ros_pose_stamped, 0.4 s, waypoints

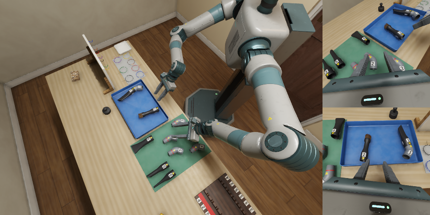R 545 257 86, 47 32 -82, 49 -87 -7, 51. L 406 502 102, 71 -6 -70, -7 -100 1, 58. Camera 449 768 995, 6 -42 -90, -99 -12 -1
right_pose: {position: {x: 0.5446, y: 0.2574, z: 0.0860}, orientation: {x: -0.926, y: -0.233, z: -0.278, w: 0.105}}
right_gripper: {position: 0.0506}
left_pose: {position: {x: 0.4061, y: 0.5016, z: 0.1016}, orientation: {x: 0.922, y: -0.029, z: 0.386, w: 0.018}}
left_gripper: {position: 0.0576}

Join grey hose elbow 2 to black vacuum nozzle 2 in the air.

right_pose: {position: {x: 0.5448, y: 0.3069, z: 0.0867}, orientation: {x: -0.926, y: -0.233, z: -0.279, w: 0.105}}
left_pose: {position: {x: 0.3827, y: 0.5283, z: 0.0810}, orientation: {x: 0.918, y: -0.072, z: 0.389, w: 0.031}}
